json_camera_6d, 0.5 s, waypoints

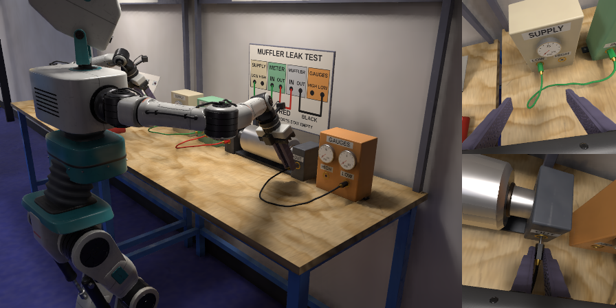R 207 41 1450, 43 78 45, 63 10 -77, 15. L -371 -235 1915, 35 66 67, 65 35 -68, 100. Base. Camera 585, 0 -94 -33
{"right": {"position": [0.207, 0.041, 1.450], "rotation": [0.645, -0.615, 0.453, 0.634, 0.101, -0.767], "gripper": 0.015}, "left": {"position": [-0.371, -0.235, 1.915], "rotation": [0.681, -0.667, 0.304, 0.646, 0.350, -0.679], "gripper": 0.100}, "base": [0.000, 0.000, 0.000]}

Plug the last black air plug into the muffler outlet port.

{"right": {"position": [0.226, 0.036, 1.465], "rotation": [0.644, -0.616, 0.453, 0.634, 0.099, -0.767], "gripper": 0.000}, "left": {"position": [-0.371, -0.235, 1.915], "rotation": [0.681, -0.666, 0.304, 0.645, 0.350, -0.679], "gripper": 0.100}, "base": [0.000, 0.000, 0.000]}
